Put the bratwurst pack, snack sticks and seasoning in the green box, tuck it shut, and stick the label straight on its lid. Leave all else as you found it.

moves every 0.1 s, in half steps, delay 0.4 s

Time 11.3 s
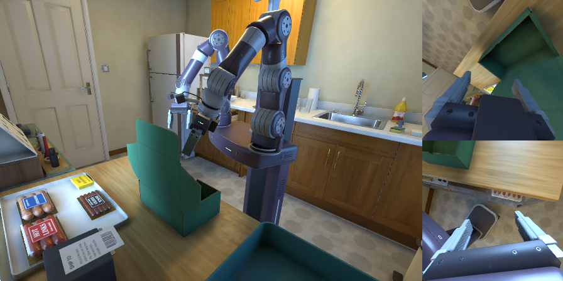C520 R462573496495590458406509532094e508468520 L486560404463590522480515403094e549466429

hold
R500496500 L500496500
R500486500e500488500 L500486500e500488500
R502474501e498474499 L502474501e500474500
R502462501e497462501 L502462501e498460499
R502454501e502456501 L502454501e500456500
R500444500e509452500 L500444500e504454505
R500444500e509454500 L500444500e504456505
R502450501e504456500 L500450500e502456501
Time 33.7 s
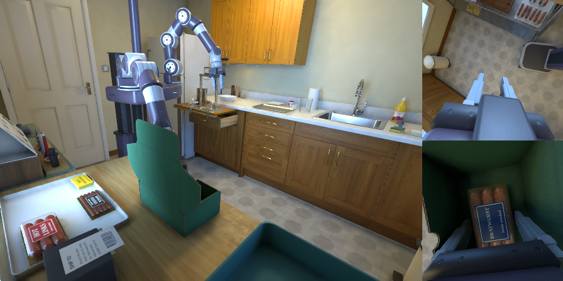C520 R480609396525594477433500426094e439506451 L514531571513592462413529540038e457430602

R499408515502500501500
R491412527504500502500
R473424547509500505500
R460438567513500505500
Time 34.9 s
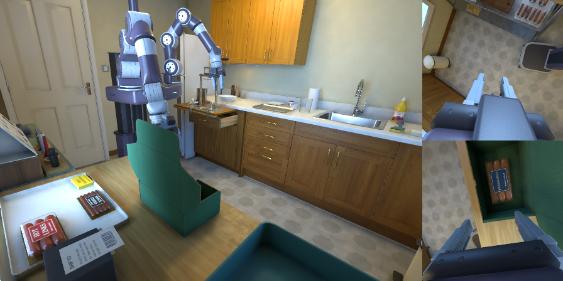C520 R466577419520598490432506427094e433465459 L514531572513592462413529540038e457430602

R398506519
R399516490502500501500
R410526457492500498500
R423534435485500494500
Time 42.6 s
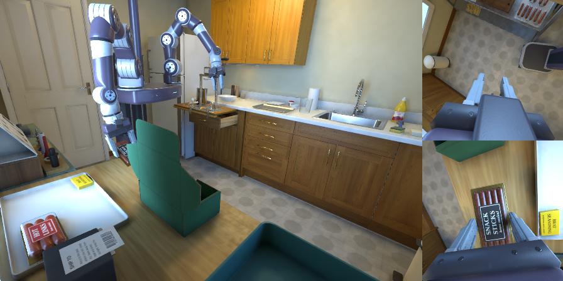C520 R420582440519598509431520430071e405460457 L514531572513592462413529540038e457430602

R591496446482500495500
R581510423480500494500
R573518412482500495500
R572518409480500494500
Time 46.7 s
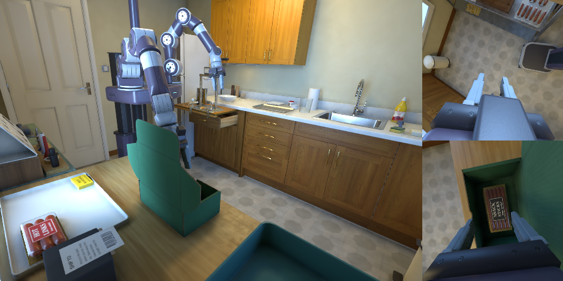C520 R478582401525595479433501426079e437478454 L514531571513592462413529540038e457430602

R406480575522498509497
R400484565520498508500
R394488555517498507500
R389496543512498504500e443476488 Le500502500
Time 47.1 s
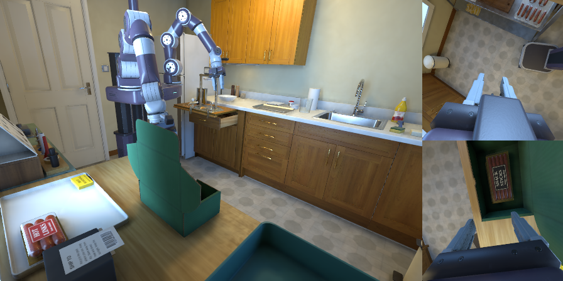C520 R465576419521597491433507426079e432464459 L514531572513592462413529540038e457430602

R389506530
R389518514498500499500
R391526501490500497500
R392532495487498495500
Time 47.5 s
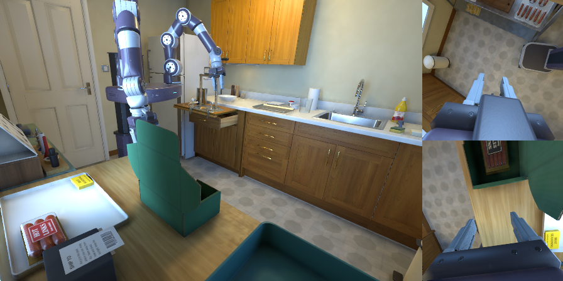C520 R442573433516599504434514426076e422456460 L514531572513592462413529540038e457430602

R392534491485498494500
R392534491484498496500
R393534489484500496500
R393534489482500495500
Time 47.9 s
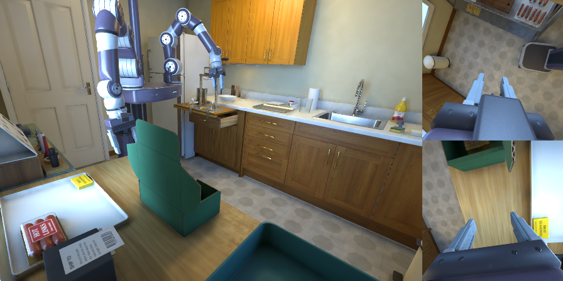C520 R420578434517598501435512425076e408455457 L514531571513592462413529540038e457430602

R396534488483498493500
R397532489484498496500
R404530490484500496500
R423522491488500498500
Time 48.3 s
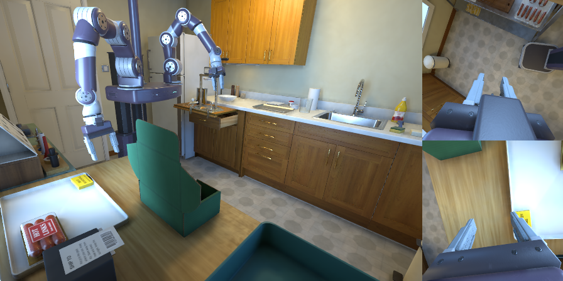C520 R398585431522597491436507424076e390463458 L514531572513592462413529540038e457430602

R448514495492500498500
R472508497
R488504501497500501500
hold
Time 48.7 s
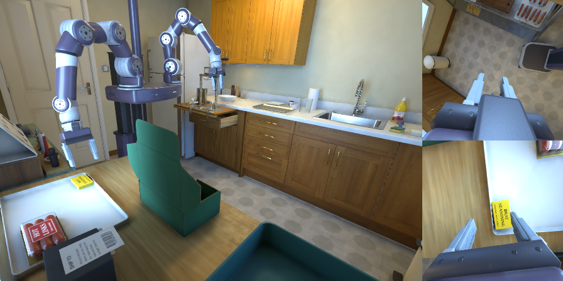C520 R377592429526595481437502423076e374472463 L513531571513592462413529540038e457430602

hold
hold
hold
R508520493500502500473
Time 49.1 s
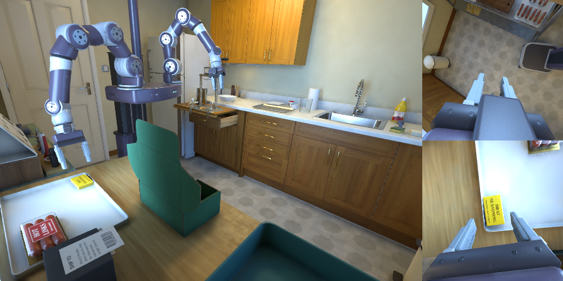C520 R372594428527594478437500422076e368476464 L513531571513592462413529540038e457430602

R515544485500502500460
R518558482500502500460
R516556483498502499478
R512546490
R505534496
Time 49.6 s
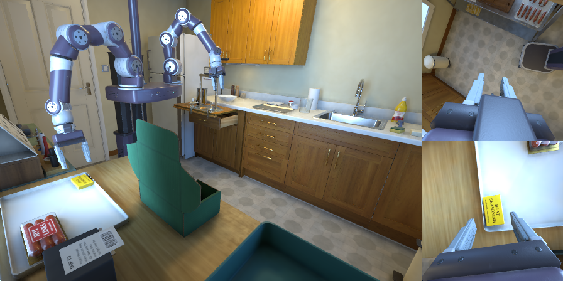C520 R373595427526594478437500423074e368477464 L513531572513592462413529540038e457430602

R495516493
R487512486
R482512479
R480510478502500501503
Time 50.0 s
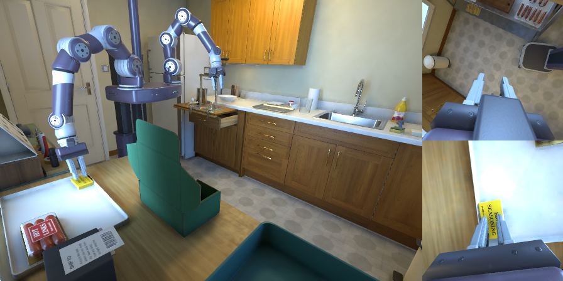C520 R376607424527594478436500423021e370488460 L513531571513592462413529540038e457430602

R485498485
R491482495500502500527
R490466506
R486458518500500500515
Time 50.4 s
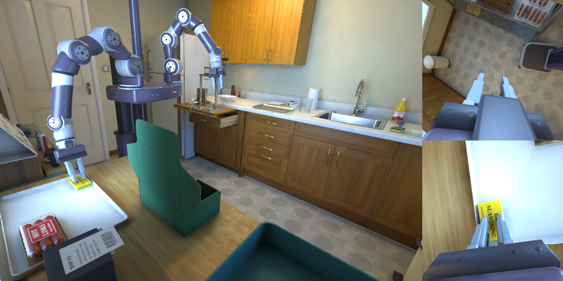C520 R374607422527594477436500423021e369490459 L514531572513591462413529540038e457430602

R487464520
R490474515
R494486508
R498492504
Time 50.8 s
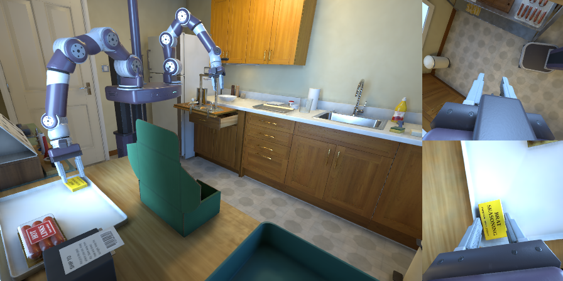C520 R371604420526594478435500424050e367487459 L513531571513592462413529540038e457430602

hold
hold
hold
hold
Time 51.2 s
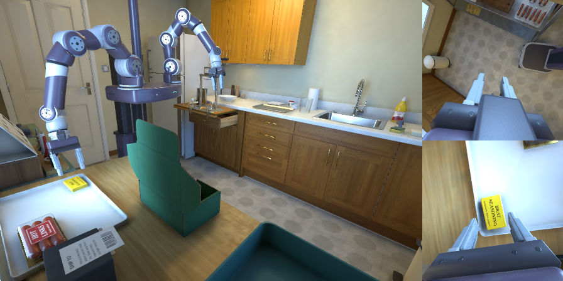C520 R369599423526594478436500424066e366482461 L513531572513592462413529540038e457430602

hold
R502498501
hold
hold
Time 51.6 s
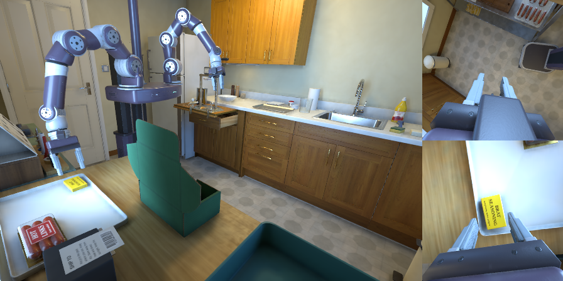C520 R369599423527594478436500423066e366481461 L513531571513592462413529540038e457430602

hold
R501516498497496501497
R501534494497492501500
R505544491
R509544491500496500500
R511540492
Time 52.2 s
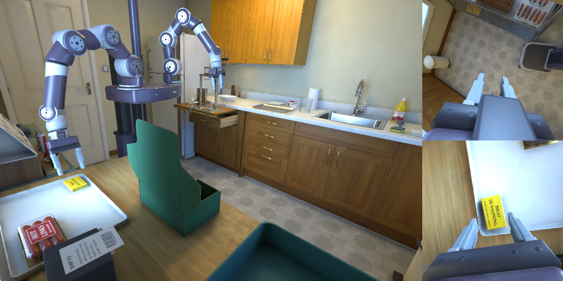C520 R369599423527594478436500423064e366481461 L513531571513592462413529540038e457430602

R510532494499500502500
R506518497
hold
R501502503
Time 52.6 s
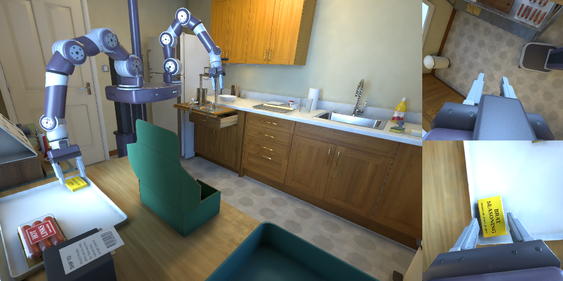C520 R370608421528594479439500420063e366489458 L513531571513592462413529540038e457430602

R502500501500500500500
hold
hold
hold
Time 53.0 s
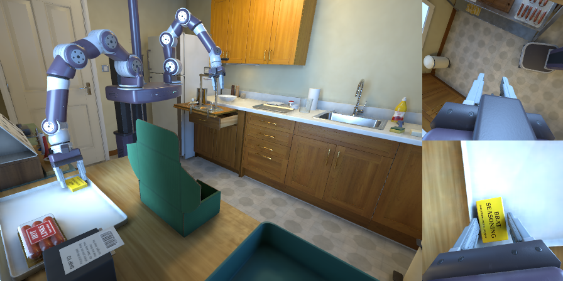C520 R371611420527594479439500421063e367493458 L514531572513592462413529540038e457430602

R499498502500500500460
R499496502500500500460
R501496503500500500460
R501498503500500500490
R501498503500500500490
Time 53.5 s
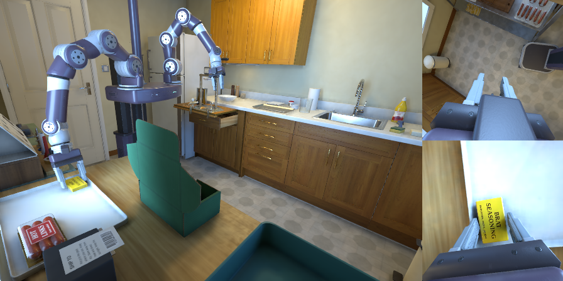C520 R371611420527594479439500421063e367493457 L513531572513592462413529540038e457430602

R500498500500500500490
hold
hold
R501496503
hold
